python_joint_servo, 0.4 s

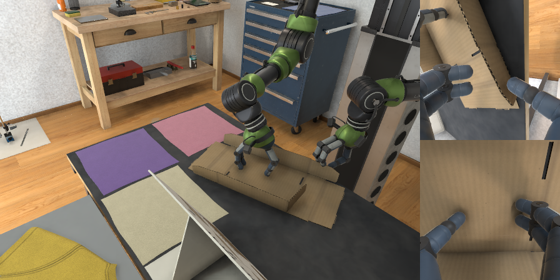R joints -22 14 73 39 -94 80, 478 11 19, 1 0 -100, 52 -85 1, 64, tips 0 -41 145, 12 40 147, -12 40 146. L joints -24 -30 120 1 -93 16, 320 134 48, 58 -8 -81, -80 11 -59, 39, tips 0 29 130, 12 -27 130, -12 -27 130. Torso joints 731. Base. Camera 962 540 617, -43 -70 -58, -86 51 1
right.servo_j([-0.377, 0.242, 1.275, 0.682, -1.633, 1.402])
right.gripper.move(0.064)
right.move_thumb(0.000, -0.041, 0.145)
right.move_index(0.012, 0.040, 0.147)
right.move_middle(-0.012, 0.040, 0.146)
left.servo_j([-0.424, -0.530, 2.093, 0.022, -1.631, 0.283])
left.gripper.move(0.039)
left.move_thumb(0.000, 0.029, 0.130)
left.move_index(0.012, -0.027, 0.130)
left.move_middle(-0.012, -0.027, 0.130)
torso.move(0.731)
base.move(0.000, 0.000, 0.000)

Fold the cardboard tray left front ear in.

right.servo_j([-0.371, 0.246, 1.229, 0.694, -1.609, 1.379])
right.gripper.move(0.068)
right.move_thumb(0.000, -0.044, 0.146)
right.move_index(0.012, 0.041, 0.147)
right.move_middle(-0.012, 0.042, 0.148)
left.servo_j([-0.251, -0.472, 2.052, -0.008, -1.652, -0.169])
left.move_index(0.012, -0.028, 0.131)
left.move_middle(-0.012, -0.028, 0.131)
torso.move(0.730)
